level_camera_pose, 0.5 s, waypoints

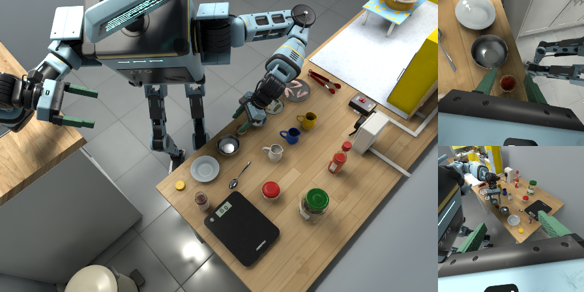R -395 653 504, 86 51 7, 19 -17 -97, 110. L -1 1011 675, -58 80 -15, -26 0 97, 58. Camera 1877, -7 87 49, 100 8 0
R401663376586551507519483403110 L500753419442580485474500597058

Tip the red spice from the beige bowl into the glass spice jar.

L500755419442580486475500597058
